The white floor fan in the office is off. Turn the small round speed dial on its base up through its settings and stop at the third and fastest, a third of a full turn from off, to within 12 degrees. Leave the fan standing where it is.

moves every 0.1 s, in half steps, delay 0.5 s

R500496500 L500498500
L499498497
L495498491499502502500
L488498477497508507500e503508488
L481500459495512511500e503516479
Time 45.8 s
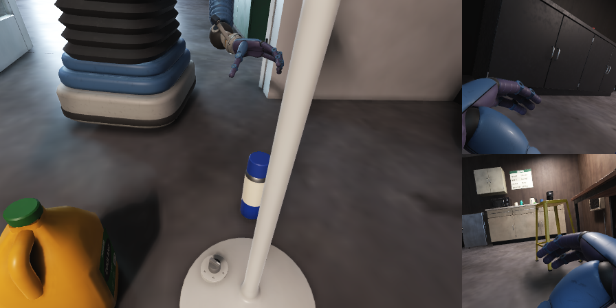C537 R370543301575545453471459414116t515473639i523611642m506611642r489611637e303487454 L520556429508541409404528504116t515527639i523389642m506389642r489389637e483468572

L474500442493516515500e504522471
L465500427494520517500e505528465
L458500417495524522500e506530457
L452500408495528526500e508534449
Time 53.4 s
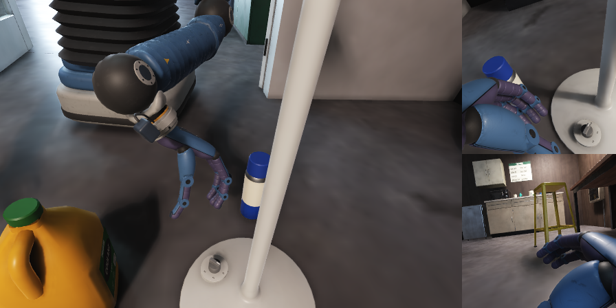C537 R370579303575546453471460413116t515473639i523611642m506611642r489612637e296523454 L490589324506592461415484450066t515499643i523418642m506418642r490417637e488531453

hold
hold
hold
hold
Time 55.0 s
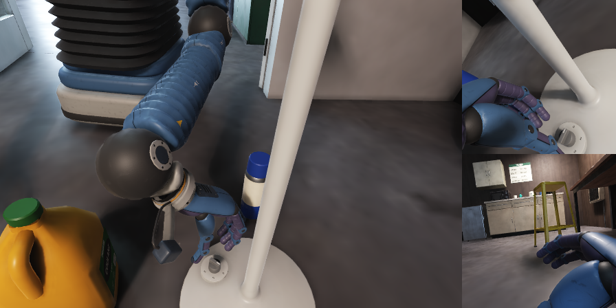C537 R370581301575546453471459414116t515473639i523611642m506611642r489612637e293531454 L499604311500600497414498449044t515488644i523429642m506429642r490428637e487529421

Lt500495500i500505500m500505500r500505500e503496493
Lt500495500i500505500m500505500r500505500
Lt500495500i500505500m500505500r500505500
Lt501500500i500505500m500505500r500505500
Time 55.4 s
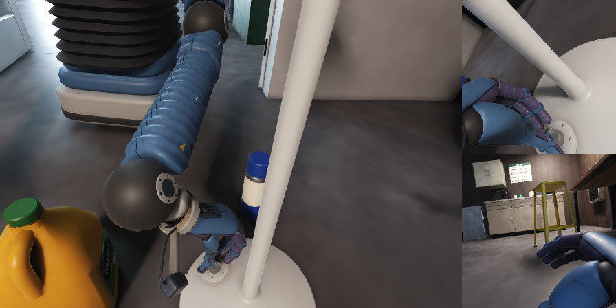C537 R370581301575546453471459414116t515473639i523611642m506611642r489612637e293531454 L500611310500600500414500448030t515481644i523435642m506435642r490434637e485528418

Lt500501500i500500499m500501500r500505500
Lt501487500i499506497m500502498r500505500
L500498500t501472498i498512495m500505497
Lt502462495i497517493m500508496
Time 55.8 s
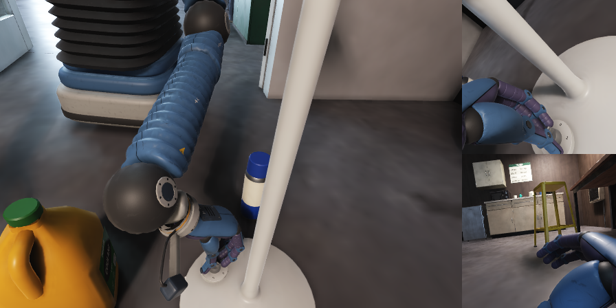C537 R370581301575546453471459414116t515473639i523611642m506611642r489612637e293531454 L500611310500600499414500448021t515476644i523441642m506441642r490440637e486528418

Lm500509496
Lt504465496i497518493m500511496r500501500
Lm500512495
L501498503500508500500
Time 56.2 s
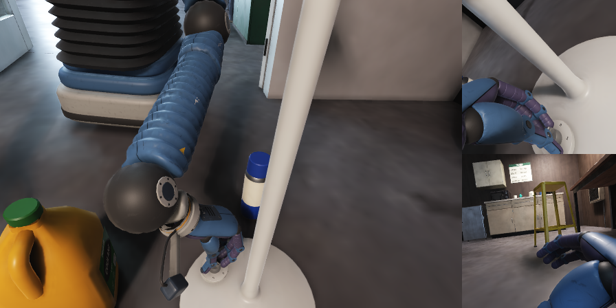C537 R370581301575546453471459414116t515473639i523611642m506611642r489612637e293531454 L500611310500600499414499448018t514475644i523442641m506442642r490446637e486528418

L501498503500518500500
L501498503500534500500
L501498503500552500500
L503498503500570500500
L503498503500586500500e583504560
